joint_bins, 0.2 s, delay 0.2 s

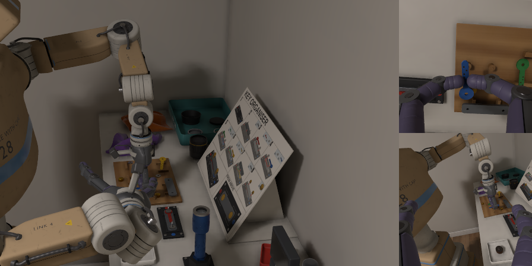R joints 78 51 -67 83 -56 70 154, 384 -162 1131, -29 95 -7, 91 26 -33, 126, tips 0 -74 146, 0 74 147. L joints 104 25 -116 107 -67 5 102, 370 207 870, 0 1 -100, -37 93 1, 3, tips 0 10 130, 0 -9 131. Torso joints 490. Base. Camera 587 -1134 1716, -4 90 -44, 100 6 3

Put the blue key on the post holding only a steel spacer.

128 128 128 128 128 128 128 255 128 128 128 128 128 128 130 106 119 98 137 144 44 0 128 128 128 128 128 128 128 128 128 128
